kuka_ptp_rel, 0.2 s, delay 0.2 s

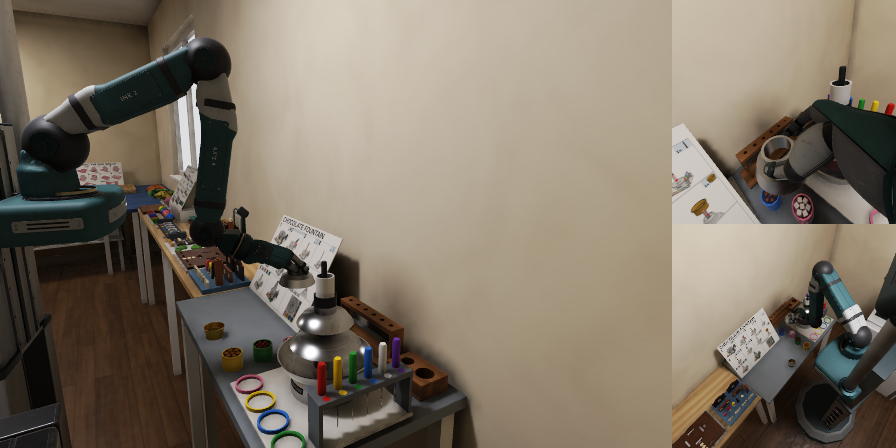R joints 7 55 134 -70 65, 541 -21 235, 63 47 -62, 60 -80 -1, 28, tips 15 17 124, 14 74 125, 7 45 63. Torso joints 842. Base. Camera 325 -962 564, 31 92 -22, 95 -32 0

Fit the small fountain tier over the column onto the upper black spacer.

PTP_REL {A1 3.12, A2 -7.07, A3 0.33, A4 6.96, A5 0.23}
GRIP(12.6)
